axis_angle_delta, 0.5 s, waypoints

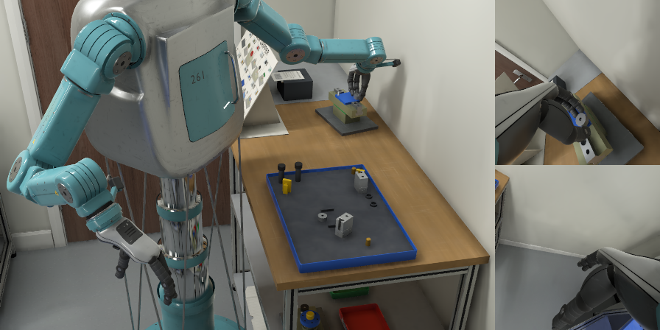R 287 -482 1093, 0 0 -100, 100 0 0, 96, tips 15 -12 123, 21 106 124, 4 106 125. L 214 740 960, 0 0 -100, 76 -66 0, 28, tips 15 -25 124, 24 -68 125, 7 -68 125. Base. Camera 910 -1150 1888, -44 73 -52, 86 51 -1

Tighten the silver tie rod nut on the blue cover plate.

right position: 0.0 0.0 0.0
left position: 0.0 0.1 -0.1; rotation: 0.00 0.00 -1.00 26.0; gripper: 0.3; thumb: 0.2 -1.7 -0.4; index: 0.0 1.0 -0.2; middle: -0.1 1.0 -0.3
base: 0.0 0.0 0.0
